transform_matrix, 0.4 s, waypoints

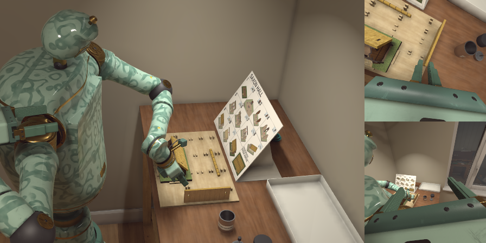R 108 -296 624, 84 53 -8, 53 -82 20, 110. L 409 115 110, 49 21 -85, 46 -88 5, 14. Base. Camera 500 -1187 1276, -7 82 -57, 99 11 5
right matrix: -0.046 0.533 0.845 0.108 0.214 -0.821 0.530 -0.296 0.976 0.205 -0.077 0.624; gripper: 0.110
left matrix: 0.740 0.464 0.487 0.409 0.418 -0.884 0.208 0.115 0.527 0.050 -0.848 0.110; gripper: 0.014
base: 0.000 0.000 0.000

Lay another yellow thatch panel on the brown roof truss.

right matrix: -0.046 0.534 0.844 0.108 0.214 -0.820 0.530 -0.295 0.976 0.205 -0.077 0.624
left matrix: 0.827 0.284 0.485 0.413 0.249 -0.959 0.135 0.109 0.504 0.009 -0.864 0.095
